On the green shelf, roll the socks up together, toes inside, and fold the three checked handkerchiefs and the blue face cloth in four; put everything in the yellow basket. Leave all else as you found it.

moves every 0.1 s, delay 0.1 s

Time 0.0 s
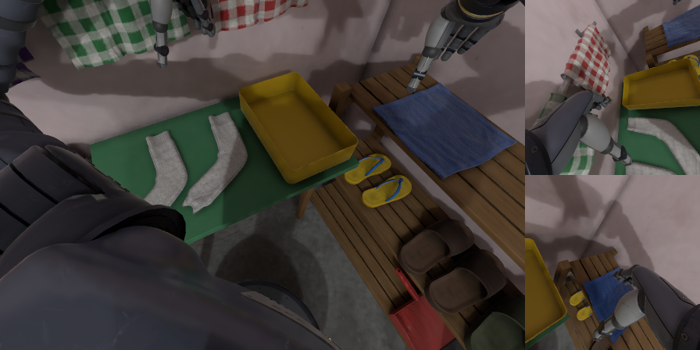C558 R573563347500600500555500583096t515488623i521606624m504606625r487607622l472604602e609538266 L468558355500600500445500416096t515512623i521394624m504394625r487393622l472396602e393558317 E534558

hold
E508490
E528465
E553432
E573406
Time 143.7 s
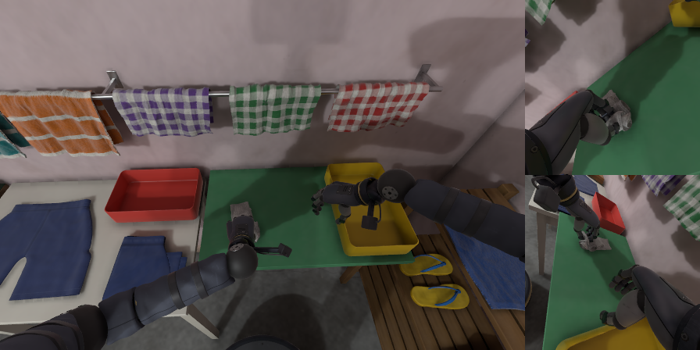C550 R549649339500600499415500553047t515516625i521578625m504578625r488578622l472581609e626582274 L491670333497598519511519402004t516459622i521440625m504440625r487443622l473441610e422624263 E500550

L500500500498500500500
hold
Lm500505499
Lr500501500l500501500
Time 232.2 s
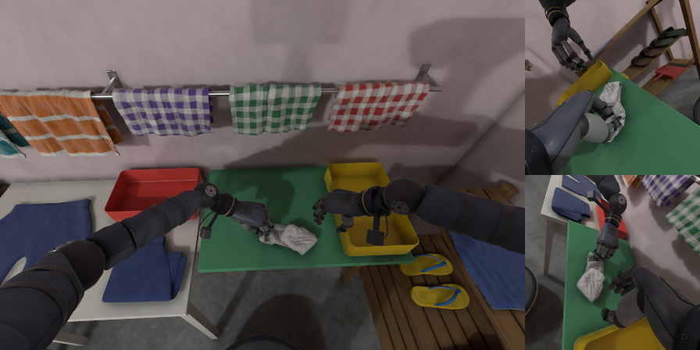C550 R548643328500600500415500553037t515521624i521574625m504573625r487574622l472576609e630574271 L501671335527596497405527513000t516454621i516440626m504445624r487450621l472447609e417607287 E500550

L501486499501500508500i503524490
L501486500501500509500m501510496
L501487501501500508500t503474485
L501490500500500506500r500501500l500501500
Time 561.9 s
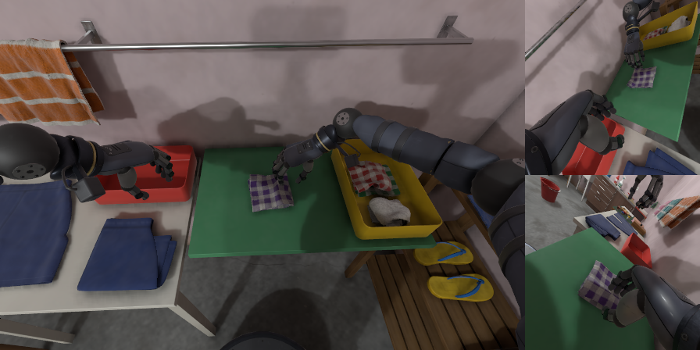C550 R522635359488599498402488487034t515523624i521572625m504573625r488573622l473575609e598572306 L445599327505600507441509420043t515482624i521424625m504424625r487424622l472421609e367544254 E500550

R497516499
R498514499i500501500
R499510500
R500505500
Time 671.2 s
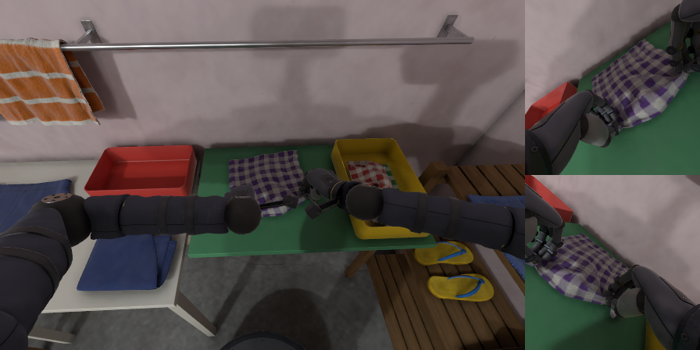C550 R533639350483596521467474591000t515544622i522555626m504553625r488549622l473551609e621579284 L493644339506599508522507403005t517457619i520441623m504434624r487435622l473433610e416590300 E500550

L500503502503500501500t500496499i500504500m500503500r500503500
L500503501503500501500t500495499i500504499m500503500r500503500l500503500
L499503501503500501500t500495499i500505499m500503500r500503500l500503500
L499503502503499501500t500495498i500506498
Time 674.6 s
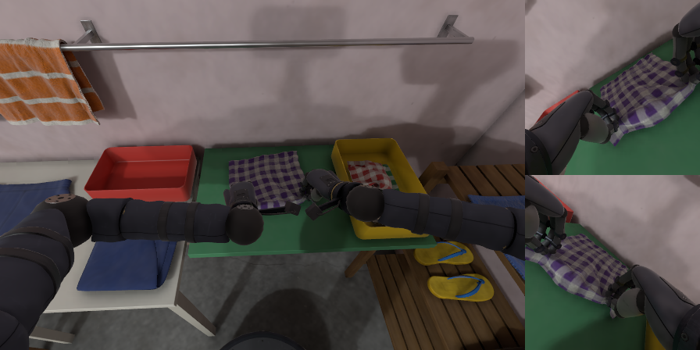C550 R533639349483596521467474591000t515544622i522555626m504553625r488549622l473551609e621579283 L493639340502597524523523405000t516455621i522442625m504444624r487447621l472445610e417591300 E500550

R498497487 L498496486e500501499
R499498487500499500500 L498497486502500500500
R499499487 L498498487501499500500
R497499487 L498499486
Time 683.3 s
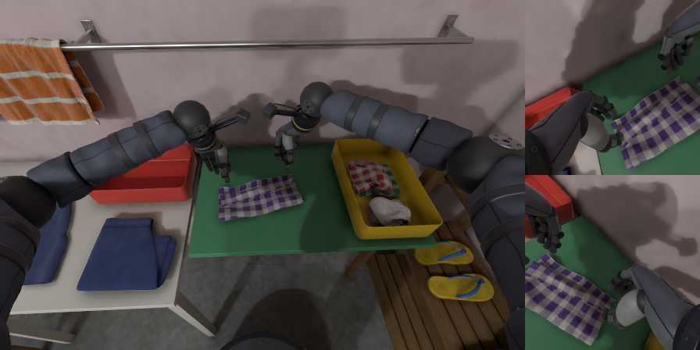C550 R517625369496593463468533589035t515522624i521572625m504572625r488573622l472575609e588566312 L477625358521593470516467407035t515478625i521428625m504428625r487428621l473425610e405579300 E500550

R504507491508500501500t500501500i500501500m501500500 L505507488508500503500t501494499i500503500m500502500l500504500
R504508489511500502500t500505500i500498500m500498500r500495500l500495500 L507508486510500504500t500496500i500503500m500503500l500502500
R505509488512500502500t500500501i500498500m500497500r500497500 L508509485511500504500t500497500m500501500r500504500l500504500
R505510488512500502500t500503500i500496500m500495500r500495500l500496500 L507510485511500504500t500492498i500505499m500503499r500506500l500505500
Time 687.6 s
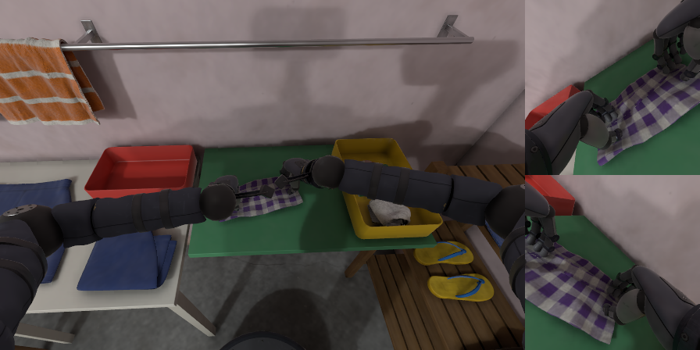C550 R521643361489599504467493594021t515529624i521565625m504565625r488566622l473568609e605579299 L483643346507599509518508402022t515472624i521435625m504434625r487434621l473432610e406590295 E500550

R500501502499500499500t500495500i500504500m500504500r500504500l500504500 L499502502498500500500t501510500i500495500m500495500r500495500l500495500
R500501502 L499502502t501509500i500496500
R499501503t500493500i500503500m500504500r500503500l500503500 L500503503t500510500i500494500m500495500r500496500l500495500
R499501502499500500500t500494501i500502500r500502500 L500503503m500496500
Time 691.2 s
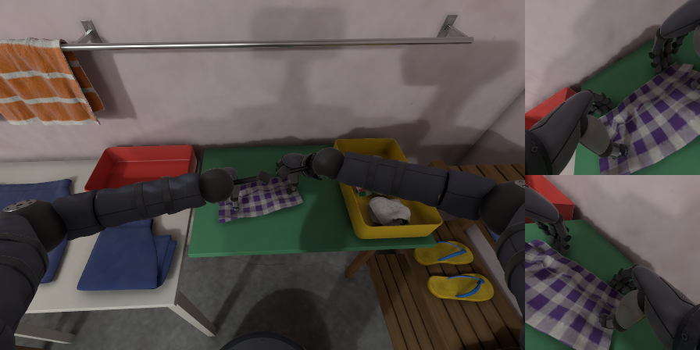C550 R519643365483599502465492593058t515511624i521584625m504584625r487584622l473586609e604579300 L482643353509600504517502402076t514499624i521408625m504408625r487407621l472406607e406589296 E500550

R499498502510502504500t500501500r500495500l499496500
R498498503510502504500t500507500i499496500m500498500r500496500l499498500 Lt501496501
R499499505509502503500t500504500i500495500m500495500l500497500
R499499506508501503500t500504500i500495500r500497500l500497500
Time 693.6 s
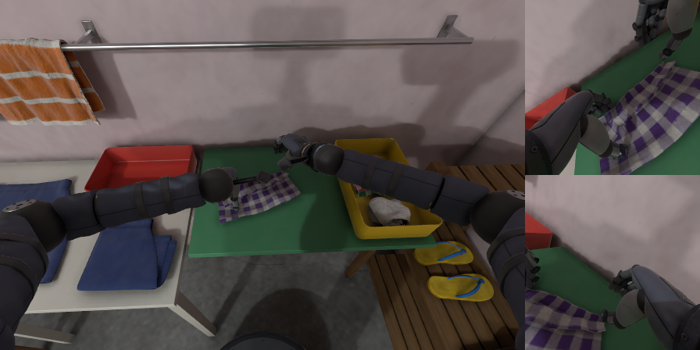C550 R516633380472592527471466589040t515519624i521574625m504575625r488575622l473577609e602584299 L481644353508600504517502402076t515499624i521408625m504408625r487407621l472406607e406589296 E500550

R500500496500499500500t500501500m500499500
R500500492501498499500m501500500r500499500l500499500
R501501489503498499500t500505500i500498500m500499500
R501501486503497499500t500501500m500499500
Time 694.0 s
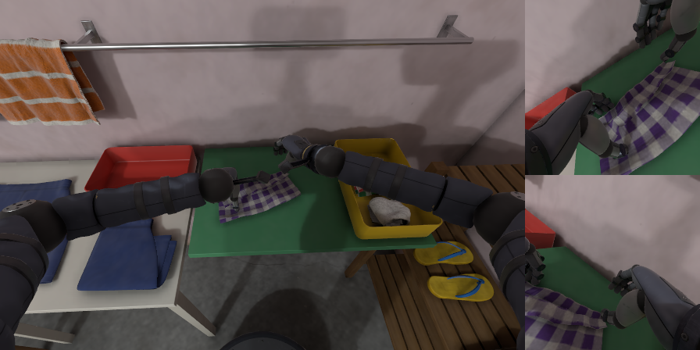C550 R516633378473592527469465588039t515520624i521574625m504574625r488574622l473576609e603584298 L481644353509600504517502402076t515499624i521408625m504408625r487407621l472406607e406589296 E500550

R501501484503497498500t500504500i500498500l500499500
R501501485503497498500t500499500m500499500r500499500
R500503487503497499500m500499500 Lt501498501
R500504489503498500500t500499500m500501500r500499500l500499500
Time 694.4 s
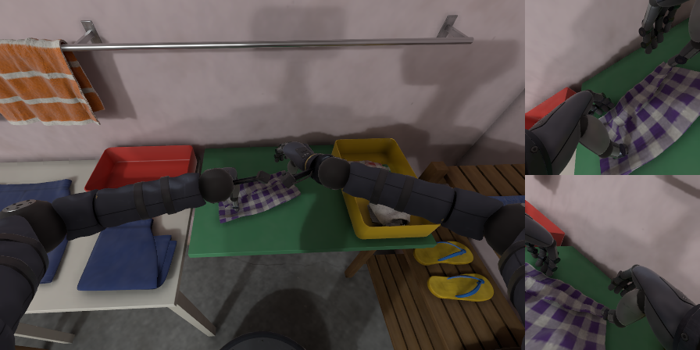C550 R517633371473591531464461585035t515522624i521572625m504573625r488573622l473575609e606586294 L481644353509600504517502402076t515499624i521408625m504408625r487407621l472406607e406589296 E500550

R501507494502499500500m500499500
R500510499
R500512501
R500511500m500501500r500499500l500498500
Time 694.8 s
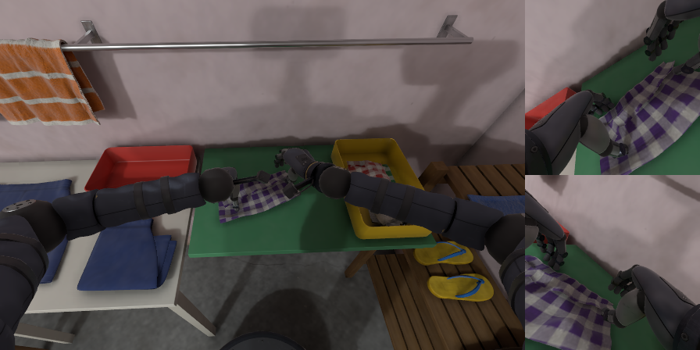C550 R517637369473591533463459583036t515521624i521572625m504572625r488573622l473575609e607589292 L481644353509600504517502402076t515498625i521408625m504408625r487407621l472406607e406589296 E500550

R500510500t500505500i500498500m500499500
R500509501501500500500t500503500i500497500m500497500r500497500l500497500 Lt500498500
R499506502i500499500m500499500r500497500
R498503503t501507499i500496500m500498500r500494500l500495500
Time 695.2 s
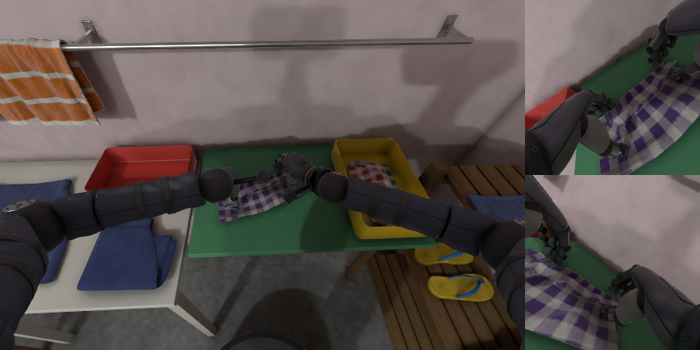C550 R517641369473590533463458583030t515525624i521570625m504570625r488571622l473572609e606592290 L481644353509600504517502402076t515499625i521408625m504408625r487407621l472406607e406589296 E500550

R498502503t500501500i500498500m500498500e498498504
R499501503t500503500m500498500r500496500l500496500
R499501502i500497500m500497500r500497500l500497500
R499501501t500503500i500496500m500495500r500496500l500495500
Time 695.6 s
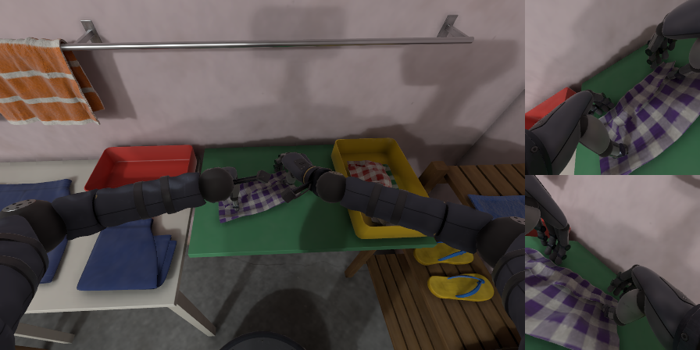C550 R516641370473590533463458583025t515528624i521568625m504569625r488565622l473567609e605591291 L482643353509600504517502402076t515498625i521408625m504408625r487407621l472406607e406589296 E500550

R499502501t500503500i500496500 Lt501498500
Rt500503500i500495500m500495500r500495500l500495500
R500501500t500503500i500495500m500495500
R501501500t500503500i500495500m500495500r500495500l500495500
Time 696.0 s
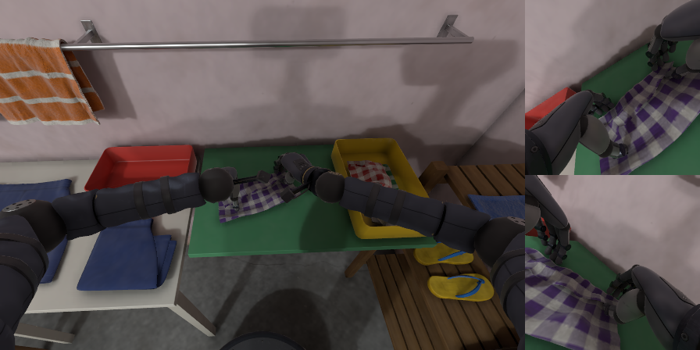C550 R516642370473590533463458583016t516531624i521562625m504563625r488560622l473562609e605592292 L482643353509600504517502402076t515499624i521408625m504408625r487407621l472406607e406589296 E500550

R501501500t499503500i500495500m500495500
R501501499t499503500i500495500m500495500r500495500l500495500
Rt500504500i500495500m500495500r500495500l500495500
R500501500t500504500i500495500m500495500r500495500l500495500
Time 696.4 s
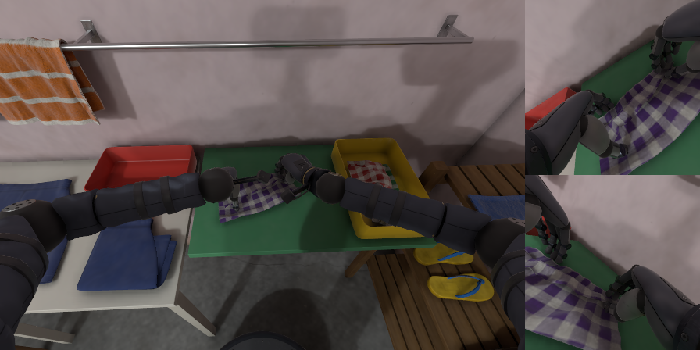C550 R516642370473590533463458583007t515535624i521556625m504557625r488555622l473557609e605592291 L481643353509600504517502402076t515498624i521408625m504408625r487407621l472406607e406589296 E500550

R500501500t500504500i500495500m500495500r500495500l500495500
Rt500504500i500494499m500495500r500495500l500495500
Rt500504500i500494499m500495500r500496500
Rt500504500m500495500
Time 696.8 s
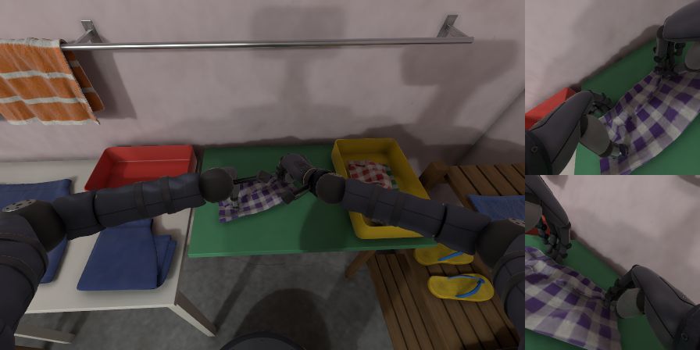C550 R516642370473590533463458583000t515539624i521550625m504550625r487549622l473550609e605592291 L481643353509600504517502402076t515498624i521408625m504408625r487407621l472406607e406589296 E500550

Rt500505500
Rt500506499
Rt500508499
hold
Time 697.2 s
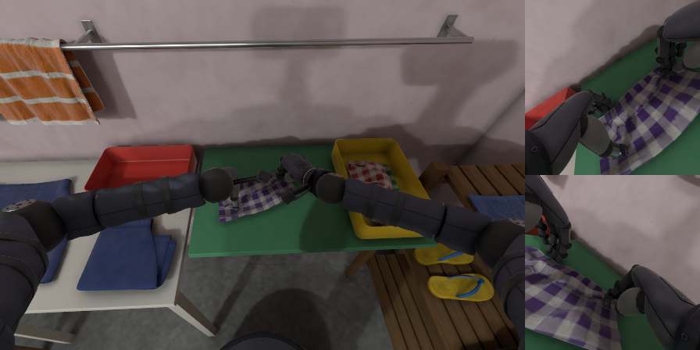C550 R516642370473590533463458583000t514539625i521549625m504547626r488547622l473549609e605592291 L481643353509600504517502402076t515498624i521408625m504408625r487407621l472406607e406589296 E500550

Rt501510496i499495498m500497498
Rt502516494i499491497m500495498
Rt503519492i499489496m501495497
hold
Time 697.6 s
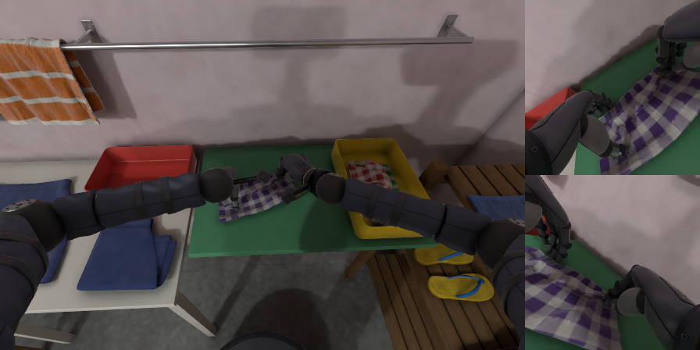C550 R516642370473590533463458583000t514541625i522548625m503547626r488547622l473549609e605592291 L481643353509600504517502402076t515499624i521408625m504408625r487407621l472406607e406589296 E500550

hold
Lt501499501
hold
hold
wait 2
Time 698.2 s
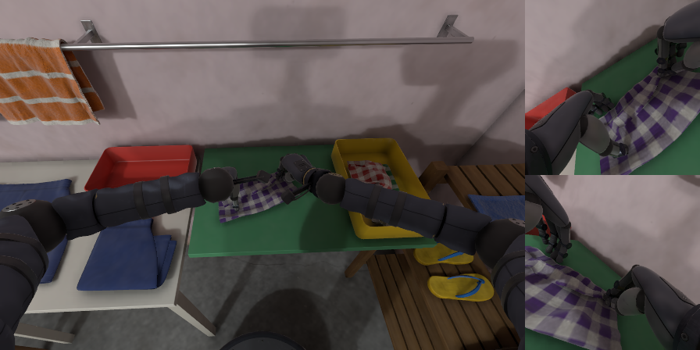C550 R516642370473590533463458583000t515542624i523547625m505547626r488547622l473549609e605592291 L481643353509600504517502402076t515499625i521408625m504408625r487407621l472406607e406589296 E500550

hold
R499498501497500500500 Lt501499500
R499496502495500500500
R500493503492500499500 Lt501499499
R500492502490501498500
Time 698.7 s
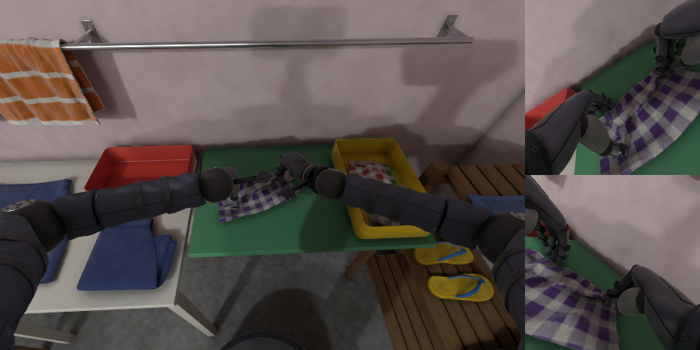C550 R516641370473592528463463585000t515542624i523547625m505547626r488547622l473549609e605590293 L481643353509600504517502402076t515499625i521408625m504408625r487407621l472406607e406589296 E500550

R499491503489501497500
R499492503488500497500
R499493504489500497500
R499494504489499497500
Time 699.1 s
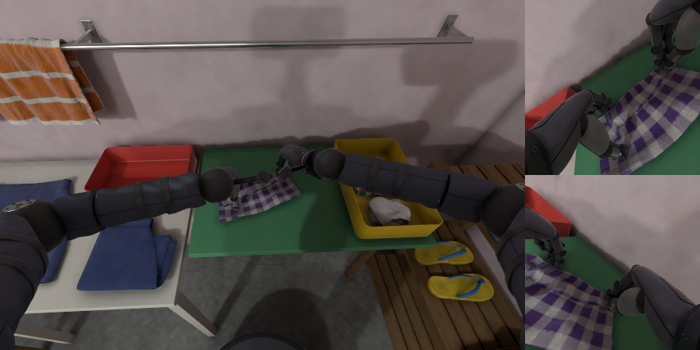C550 R516637371477597513463479590000t515542624i523547625m505547626r488547622l473549609e603580300 L481643353508600504517502402076t515499624i521408625m504408625r487407621l472406607e406589296 E500550

R499495505489499496500t501500500i498503501m499503500r500504500l500504500 Lt501498501
R499495505489499496500
R499496505489499496500e487482513
R499497505490499496500t501503499i499499499
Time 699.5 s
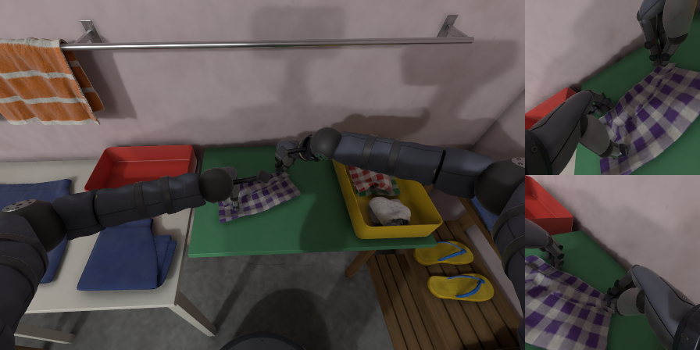C550 R516635372483598496460497592000t515541625i522551626m504550626r488550622l473552609e599572306 L481643353508600504517502402076t515499624i521408625m504408625r487407621l472406607e406589296 E500550

R498498505490498496500t501504499m500500499
R499499506489498496500
R499499506489499496500t501504499
R498500506490499496500
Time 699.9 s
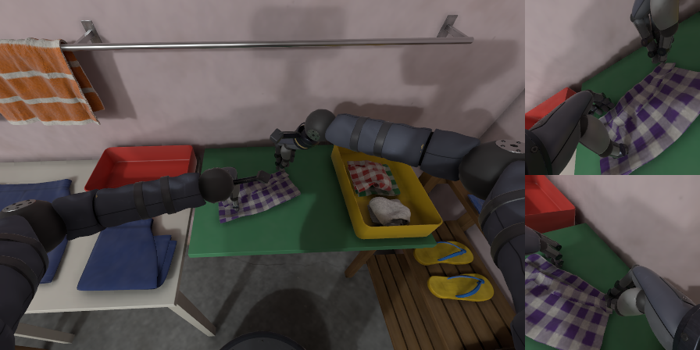C550 R516635374490597480459514590000t514540625i521549625m504550625r488551622l473553609e592567310 L481643353508600504517502402076t515499624i521408625m504408625r487407621l472406607e406589296 E500550

R498501505492498497500
R499501503495499498500
R500501501498500499500t501504499i500501500 Lt500498500
R500500501499500499500
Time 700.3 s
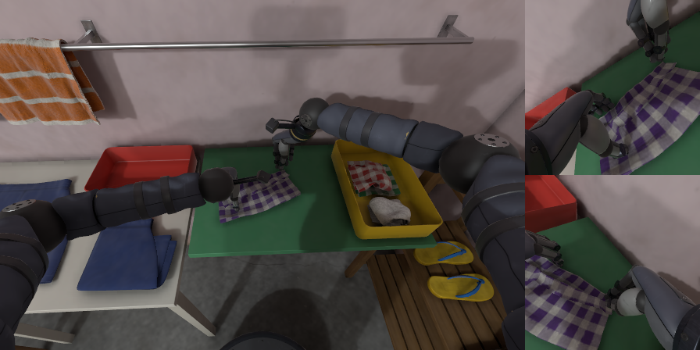C550 R515635375494595470458525587000t514540625i521549625m504550625r488551622l473553609e585567313 L482643353509600504517502402076t515499624i521408625m504408625r487407621l472406607e407589296 E500550

R500500501
hold
Rt501503499
hold
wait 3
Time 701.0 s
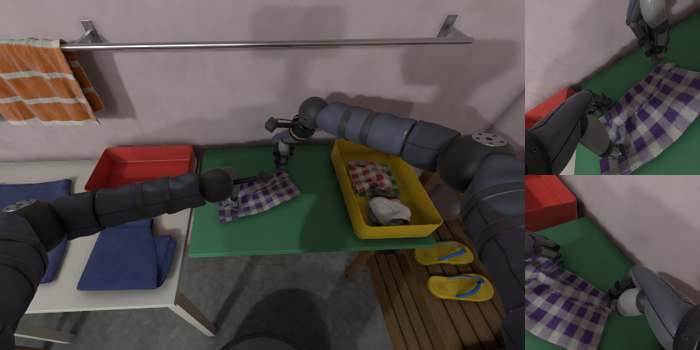C550 R515635375494595469458526587000t513540625i522549625m504550625r488551622l473553609e584566314 L481643353509600504517502402076t515499625i521408625m504408625r487407621l472406607e406589296 E500550

hold
hold
Ri501502500
Lt501498501
hold
Ri500502500
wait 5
Lt501499500
hold
Lt501499499
hold
hold
hold
Ri501502500
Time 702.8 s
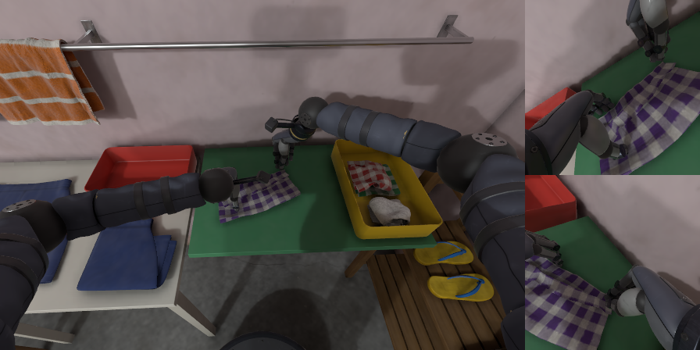C550 R515635375494595469458526587000t513540625i521549625m504550625r488551622l473553609e584566314 L481644353508600504517502402076t515499624i521408625m504408625r487407621l472406607e406589296 E500550

hold
Ri500503500 Lt500498501
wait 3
Ri501502500
Rt501503498
hold
hold
Rt501505499i500501500m500499500 Lt501498500
Li500501500r500502500l500502501
R502500498502499500500t501503499i501503500m500501500r500501500l499501500 L500501499m500501500r500501500l500501500
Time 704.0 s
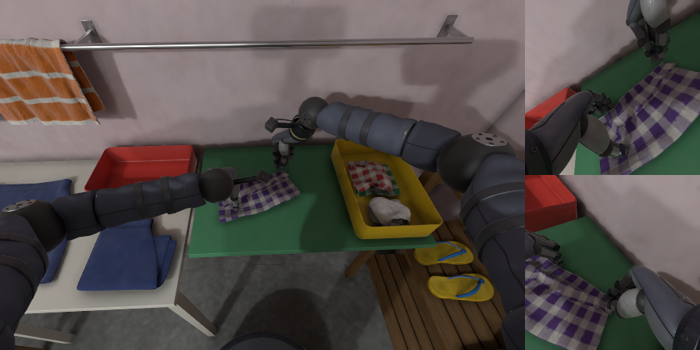C550 R515635375494595469458526587000t514540624i522549625m504550625r488551622l473553609e584566314 L481643353509600504517502402076t515499624i521408625m504408625r487407621l472406607e406589296 E500550

R505499495504499500500t500499499i501508501m500503500r500502500l500502500 L500498499t500497500i500502500m500502500r500502500l500502501
R508499491506498501500t500492500i501511501m500508501r500508500l499508500 L500494499t500495500i500503500r500506500l500504501
R509499488507498501500t500496500i500508501m500504501r500504500l500503500 L500490499t500490500i500505500m500503500l500504501
R509499486507498501500t501490500i500512500m500510500r500508500l499509500 L500490496t500484500i500509500m500505500r500506500l500504500
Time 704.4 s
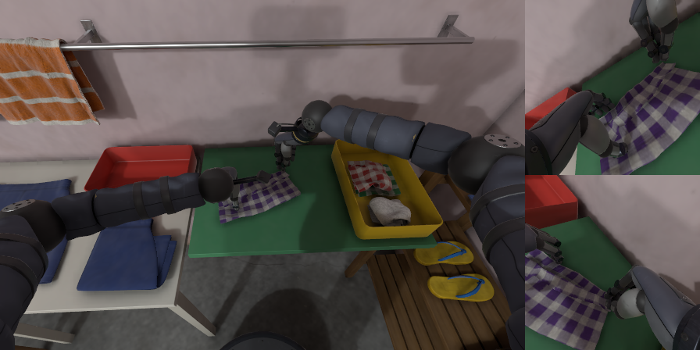C550 R517635373494597475456520588000t513539624i522553627m504553625r488554622l473556609e590566311 L482642352508600504517502402071t515496624i521410625m504409625r487410621l473409609e406588296 E500550

R506499485507498501500t501497500i499504499m500504499r500503500l500503500e520496491 L499492493501499501500t500485499i500509500m500506499r500504500l500504500
R504501484506498501500t501493500i499507499m500508500r500508500l500507500 L499495490501498501500t500502500i500502500m500504500r500501500l499500500
R502502484506499501500t500497500i499503499m500504500r500504500 L499497487501497500500t500504500i500502500m500503500r500503500l499503500
R502503484505499501500t500495500i500505500m500506500r500506500l500506500 L499499485501497501500t500504500m500500501r500503500
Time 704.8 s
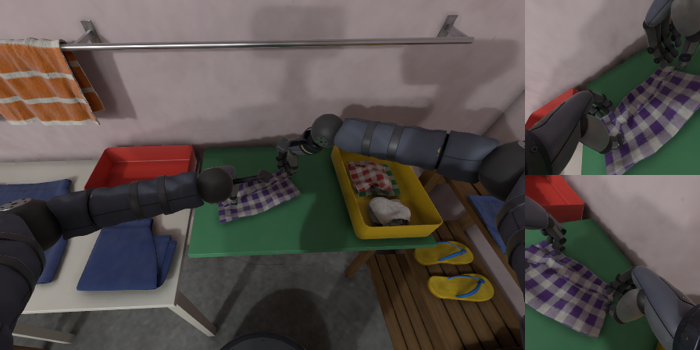C550 R520634367494599485453510588015t514531624i522562626m504561625r487561622l472563609e599565308 L481639350507600505519504402050t515482624i521419625m504415625r487416621l473414609e405588296 E500550

R501503483505499501500i500503500r500504500l500504500 L500499484501497501500t500493500i500504500m500501500r500506500l500506500
R501503483506499501500t501497500i500503500m500504500r500505500l500504500 L500500483501497501500t500498500i500502500m500502500r500502500l500502500
R501502484506499501500t501497501i500503500m500503501r500504500l500504500 L500500483501497501500t500496500i500505500m500508500r500505500l500505500e501502499
R501503485505500501500t501496500i500504500m500503500r500504500l500504500 L500500485501497501500t500497500i500505500m500511500r500505500l500505500
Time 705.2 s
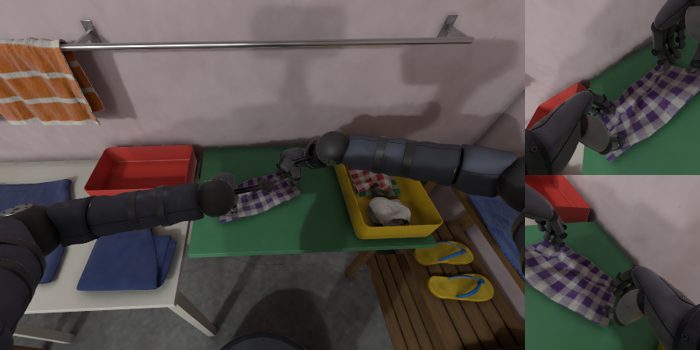C550 R520636360492599494452502588025t514527624i521567625m504567625r487567622l472569609e605567303 L481638343506600507523506403049t515482624i521421625m504416625r487421621l472419609e405590294 E500550

R500504485505500501500t500497500m500503500l500503500 L500500487501497501500i500505500m500507500l500505500
R500505488504499501500t500498500l500502500 L499502488500497501500t500497500i500505500m500505500r500505500l500504500
R500505491503499500500 L500504490i500502500m500501500
R501507494 L500506494500499500500t500492498i500505499m500502499
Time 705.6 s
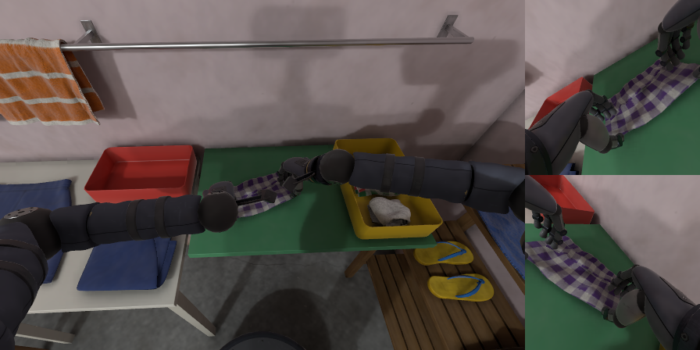C550 R520637354490600501451494587033t515523624i521571625m504571625r487571622l472573609e609571299 L481639337504600509528507404038t515480624i521427625m504426625r487426621l472425609e406592294 E500550

R500508497 L500507497t500499500i500501500m500501500
R500509499 L500507499t500493499i500505500m500502500
R500509499e499502500 L500508500t500501500i500499500m500500501
R500507500e499500501 L500507500t500502501i500499500m500501500
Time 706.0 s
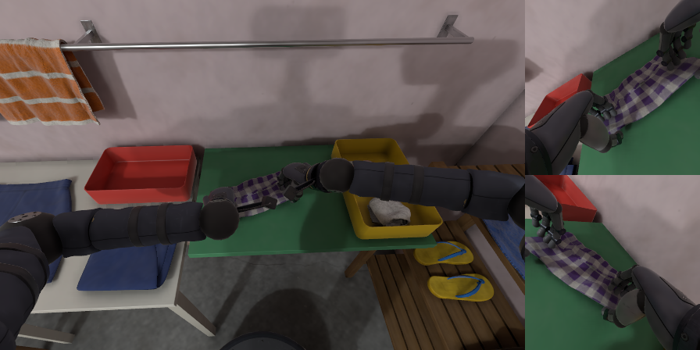C550 R521641352491600503451493587033t515523624i521571625m504571625r487571622l472574609e609573298 L481641335504600509529507405031t515475624i521430625m504428625r487428621l472426609e406593292 E500550

R500504500 L500505500
R500503500
Lt500502500
hold
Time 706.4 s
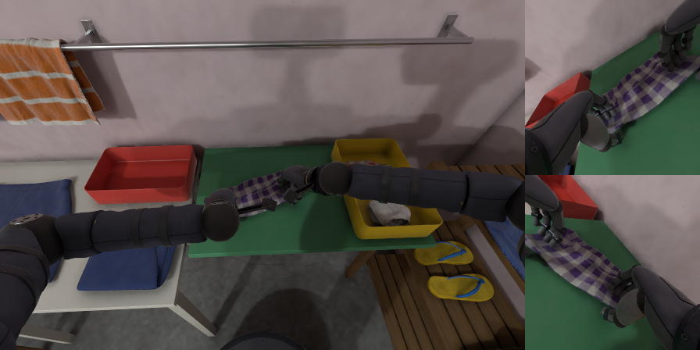C550 R521643352491600503451493587033t515523624i521571625m504571625r487571622l472574609e608574299 L481643335504599509529507405032t515476624i521429625m504429625r487428621l472426609e406594292 E500550

Lt500503500
hold
Lt500503501
R500501500501500501500
R499502500 L500501499t500504501
R500503500
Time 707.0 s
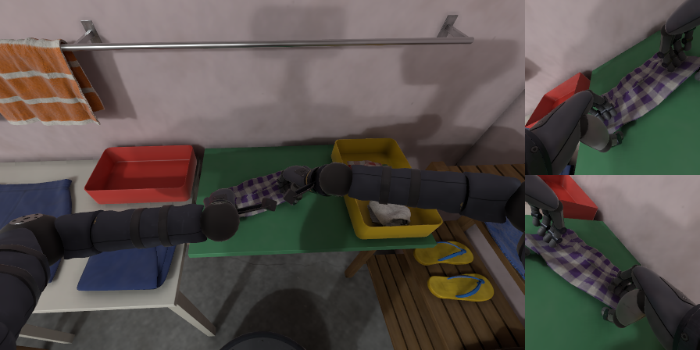C550 R521643352490599503451492587034t515522624i521571625m504571625r487571622l472574609e609574298 L481643335504599509529507405032t515476624i521429625m504429625r487428621l472426609e406594292 E500550

R500504500
L500502500
R500503500
Lt499504500
hold
L500503500
Lt499504501
hold
Rt501501500
hold
